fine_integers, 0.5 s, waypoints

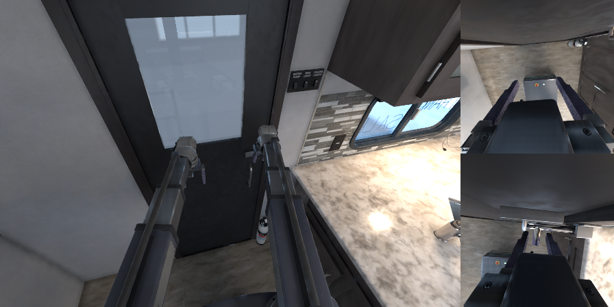R 703 -342 1083, 30 -6 -95, 0 -100 6, 36. L 637 3 1071, 0 0 -100, 0 -100 0, 80. Camera 42 -21 1778, 72 -18 -67, -24 -97 0
70299,-34238,108293,30467,200,4752,3644,63745,344,107134,-31403,-14,15,8000

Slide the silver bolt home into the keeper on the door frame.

67101,-33802,108266,30434,115,4904,5022,63747,462,107123,-31400,-10,16,8000
